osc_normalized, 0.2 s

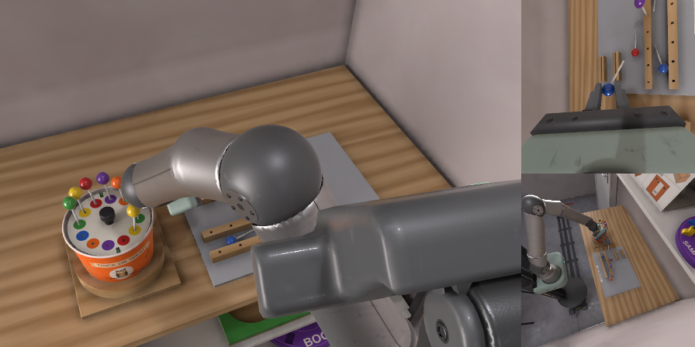R 560 117 163, 52 -48 -71, -82 -6 -57, 22. Camera -118 286 944, 61 -28 -74, -39 -92 3

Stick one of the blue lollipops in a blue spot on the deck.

[-0.004, 0.084, 0.146, 0.168, -0.165, -0.276, 0.99]
